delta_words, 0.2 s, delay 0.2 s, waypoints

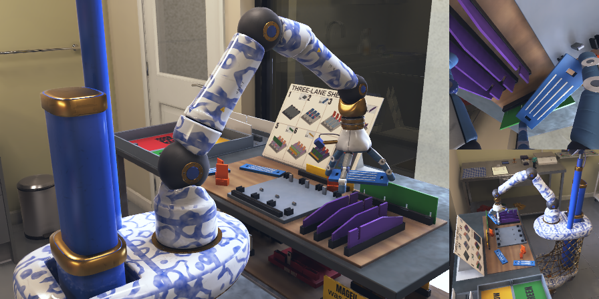R 337 455 1187, 6 100 -5, 51 1 86, 142, tips 0 -106 130, 86 46 138, -86 46 138. Base. Camera 553, -1 29 96, 100 2 0

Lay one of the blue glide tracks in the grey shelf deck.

R left 21 up 12 away 9 tipaway 5 ccw 18 tipright 10t500500500i484496508m516496508 B500499500
